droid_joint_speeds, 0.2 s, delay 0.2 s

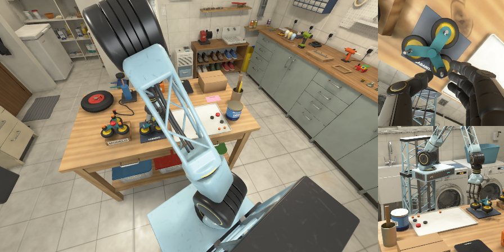R joints -18 32 -27 113 21 40 56, 655 -34 1004, 0 0 -100, 21 -98 0, 36, tips 0 -31 176, 30 28 178, 0 28 178, -30 29 178. Torso joints 563. Camera 4 160 1711, 54 -37 -76, -56 -83 0

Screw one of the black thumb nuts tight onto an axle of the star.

[0.60, -0.13, 0.58, 0.17, 0.18, -0.30, -1.34, 0.76, 0.000, 0.000, 0.000, 0.000, 0.000, 0.000, 0.000, 0.000, 0.000, 0.000, 0.000, 0.000, 0.000]
